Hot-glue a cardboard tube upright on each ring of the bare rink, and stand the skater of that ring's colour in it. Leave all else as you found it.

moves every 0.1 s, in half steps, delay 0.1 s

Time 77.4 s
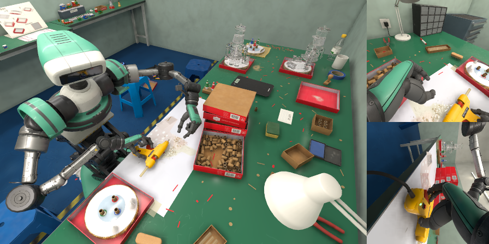C544 R450694401567570475544489589057t513511624i523589626m506576625r490543556l478541550e349671332 L496660401446574460440500580016t515475624i515432626m507457574r490460566l479461560e472643515

Rt505516499
hold
hold
hold
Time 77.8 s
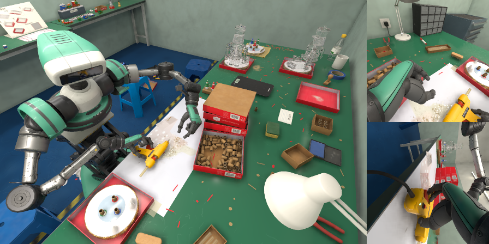C544 R451693400566571475545490589057t515511624i524589626m506576625r490543556l478541550e350671332 L496661401446574460440500580016t515475624i515432626m507457574r490460566l479461560e472643515

hold
hold
R500500500t502511500i499490500
Rt500502500i500498500
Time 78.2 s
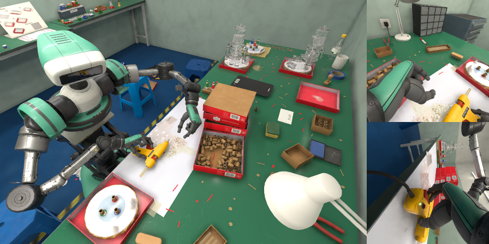C544 R451693400566571475545490589057t515511624i524589626m506576625r490543556l478541550e350671332 L496660401446574460440500580016t515475624i515432626m507457574r490460566l479461560e472643515

Rt500499500i500501500m500501500
R498500500t500499500i500501500m500502500
Rt501499500i500501500m500503500
Rt501498500i500502500m500503500
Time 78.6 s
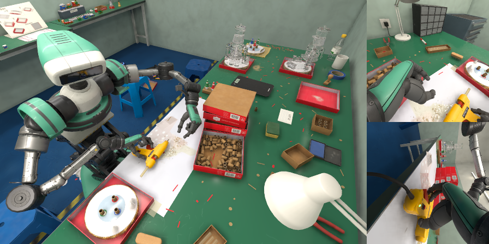C544 R450693400566571475545489589062t515508624i524592625m506577625r490543556l478541550e350671332 L496660401446574460440500580016t515475624i515432626m507457574r490460566l479461560e472643515

Rt501493500i499506500m500510500r500499502l500499501
Rt500488500i499512500m500518501r500497503l501499503
Rt500486500i499511499m500520501r500498506l501498506
Ri500507499m500514500r500499504l501499504
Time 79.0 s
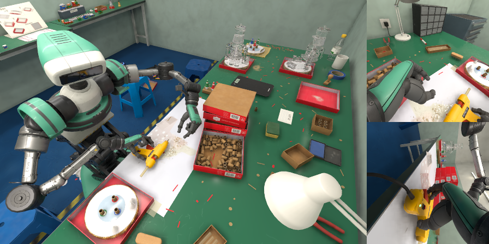C544 R450693400566571475545489589082t515499625i524602625m506591626r490541558l478540552e350671332 L496660401446574460440500580016t515475624i515432626m507457574r490460566l479461560e472643515

Rr500500503
Ri500498501r500500502l500500502
Ri500497501m500501500r500500502
Ri500496501r500500502
Rr500500502l501500502
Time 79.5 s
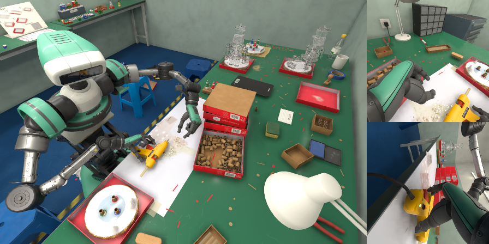C544 R450693400566571475545489589095t515492624i524602625m506601625r490541564l479539558e350671332 L496660401446574460440500580016t515475624i515432626m507457574r490460566l479461560e472643515

Rr500500502
Rr500500502
Rl500500501
R500494500
R500476500
R500456500
R500440500
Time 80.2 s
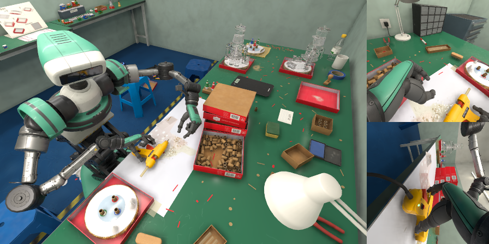C544 R450690400566571475545489589095t515492624i524602625m506601625r490541566l478539559e351669331 L496660401446574460440500580016t515475624i515432626m507457574r490460566l479461560e472643515

R498434500
R498438500
R498452500
R500474500
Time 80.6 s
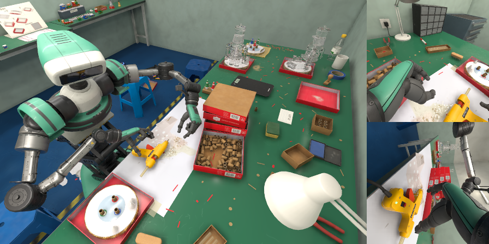C544 R450678400566570475545489589095t515492624i524602625m506601625r490541566l478539559e355665329 L496660401446574460440500580016t515475624i515432626m507457574r490460566l479461560e472643515

hold
hold
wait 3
Ri498501500m499491500
Rt500498499i496502499m499469491
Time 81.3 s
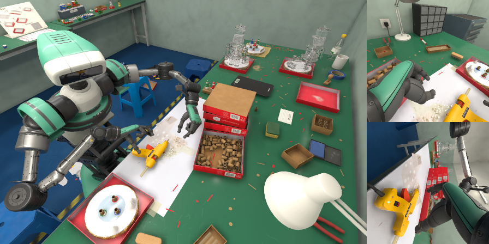C544 R450676400566571475545489589094t515492624i524602625m506601625r490541566l478539559e355664329 L496660401446574460440500580016t515475624i515432626m507457574r490460566l479461560e472643515

Rt500497499i493503499m499450470
Rt500496499i494502499m500454457
Ri496504498m501474462
Ri498503499
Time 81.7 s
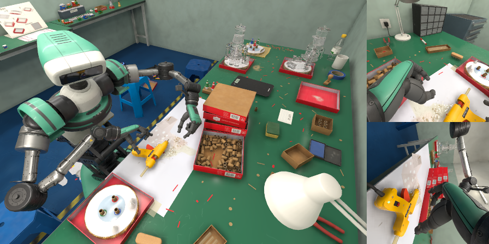C544 R450676400566571475545489589072t515489623i517604625m505548591r490541566l478539559e355664329 L496660401446574460440500580016t515475624i515432626m507457574r490460566l479461560e472643515

Rm501498493
Rm500499495
R503498506t500503501i500496501 L501496506
R508494519500502502500t500509501i500489501 L509490525
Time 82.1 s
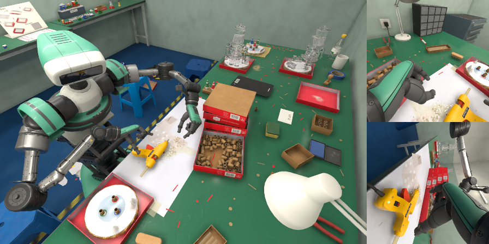C544 R450676400566571475545489589071t515488623i516605624m506544576r490541566l478539559e356665329 L496660401446574460440500580016t515475624i515432626m507457574r490460566l479461560e472643515

R518490536500504504500t500511501i500488501 L518482550
R529488555501506506500t500511500i500491499 L527474575
R534486567499508508500t499511500i499491499 L530468589
R537482572499510508500t499512500i499488500 L533466597
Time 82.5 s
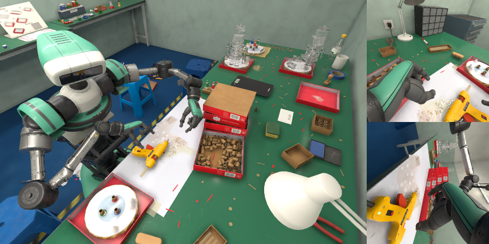C544 R455675409563573473548490587052t515500624i516591625m506543575r490541566l478539559e372668336 L500656412447574460440500580016t515475624i515432626m507457574r490460566l479461560e469642523

R537482574501510508500t500514500i500487500 L533466597
R537482576501510508500t500512500i500487500 L531464595e478482539
R537482576501510508500t500511500i500493500 L531464595e478484535
R537482576501510508500t500509500i500495500 L533464597e481484528
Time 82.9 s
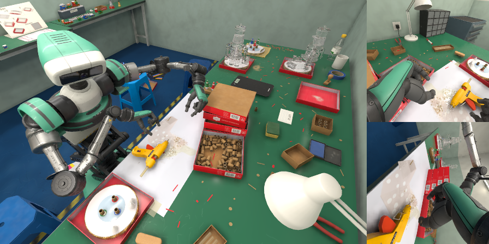C544 R463671424556577469555494583029t515515624i515575625m506543575r490541566l478539559e393667350 L507649432446574460440500580016t515475624i515432626m507457574r490460566l479461560e464639532

R537484576501510508500t500499500i500498500 L533466597
R539484576501510508500t501503499i501492499m500500498r500500499l501500499 L533466595
R539482574501508508500t500501500i500498500m500501500r500500501l501500500e561464575 L531466593
R537484572501508508500t500504500i500497500r500499500e554442564 L531466593
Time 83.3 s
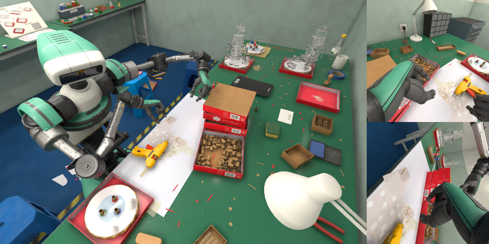C544 R471668439549580465561497579022t515520624i516570625m506543573r490541565l479539559e407661366 L514642452446574460440500580016t515475624i515432626m507457574r490460566l479461560e461637536

R532484567501508506500t500499500i499502500m500500501r500500501l500500501e544430553 L530468589
R527486555500506504500t500501500i500499500e531432543 L525472574
R518492538500504504500i500501500e519450528 L516482552
R508496517e510474513 L509490525
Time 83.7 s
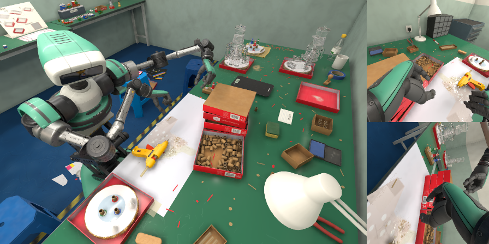C544 R477665452543582462566500576021t515521624i515570625m506543574r490540566l479539560e415648376 L520636469446574460440501580016t515475624i515432626m507457574r490460566l479461560e461635536

R502498504
hold
hold
hold
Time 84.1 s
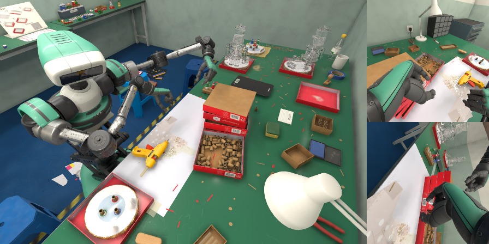C544 R478665453543582462566501575020t515522624i516571625m506543574r490540566l479539560e415647376 L521635471446574460441500580016t515475624i515432626m507457574r490460566l479461560e461635535

hold
B500502500
B500507500
B500514500
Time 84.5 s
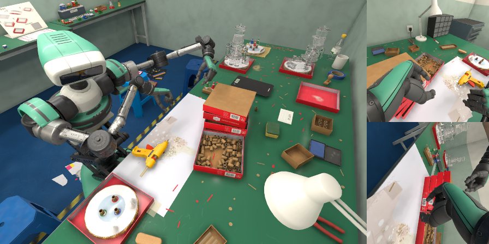C544 R478665454543582462566500575020t515522624i516571625m506543574r490540566l479539560e416647377 L521635471446574460440500580016t515475624i515432626m507457574r490460566l479461560e462635536

B500522500
B500528500
B500534500
B500540500
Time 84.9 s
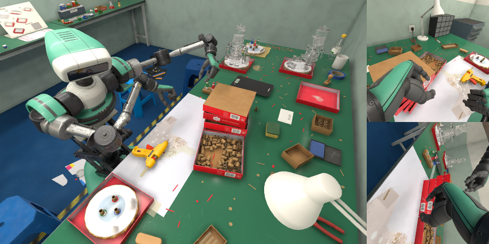C544 R484665463543582462566500575020t515522624i516571625m506543574r490540566l479539560e421647386 L527635481446574460440500580016t515475624i515432626m507457574r490460566l479461560e468635545

B500545500
B500549501
B500553501
B500557501
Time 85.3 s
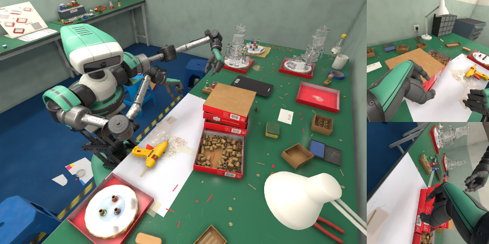C544 R494665480543582462566500575020t515522624i516571625m506543574r490540566l479539560e432647403 L537635498446574460440500580016t515475624i515432626m507457574r490460566l479461560e478635562

B500560500
B499561500
B499562500
L498498500 B500562501
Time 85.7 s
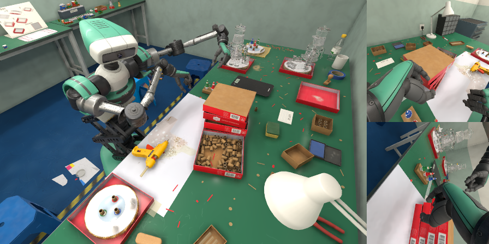C544 R507665502543582462566500575020t515522624i516571625m506543574r490540566l479539560e445647425 L550636520446574460440500580016t515475624i515432626m507457574r490460566l479461560e491635584

B500561501
R500500500 B500559500
B500557500
B500554500
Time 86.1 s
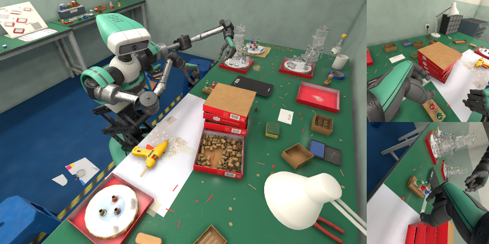C544 R520665524543582462565501576020t515522624i516571625m506543574r490540566l479539560e458647446 L563636542446574460440500580016t515475624i515432626m507457574r490460566l479461560e503635606

B500551500
B500547501
B500541501
B500535500
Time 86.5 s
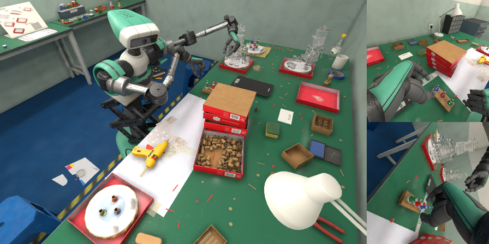C544 R530665542543582462565501576020t515522624i516571625m506543574r490540566l479539560e468647463 L573636560447574459440501580016t515475624i515432626m507457574r490460566l479461560e513635623

B500529500
B500522500
B500515500
B500509500
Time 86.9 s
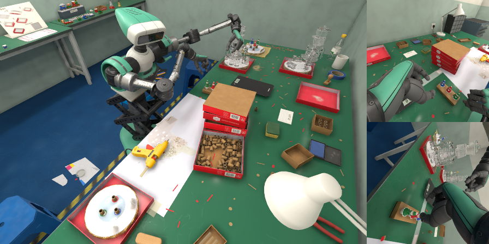C544 R535665549543582462565501576020t515522624i516571625m506543574r490540566l479539560e473647472 L578635567447574460440500580016t515475624i515432626m507457574r490460566l479461560e518635631

hold
hold
hold
hold
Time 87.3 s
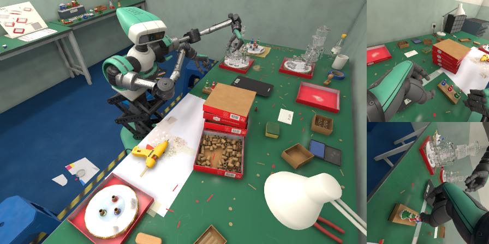C544 R536665550543582462565500576020t515522624i516571625m506543574r490540566l479539560e474647472 L578635567447574460440500580016t515475624i515432626m507457574r490460566l479461560e519635632

hold
hold
hold
hold
R499508494500506500500e500496496
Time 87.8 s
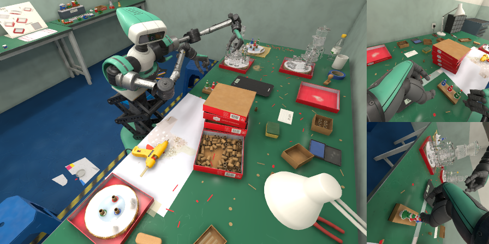C544 R536665550543582462565500576020t515522624i516571625m506543574r490540566l479539560e474647472 L578635568447574460440500580016t515475624i515432626m507457574r490460566l479461560e519635632

R499518490500512500500e499490494
R498526484500516500500e499484492
R498528482500520498500e501478492
R500528482500518498500e501480494
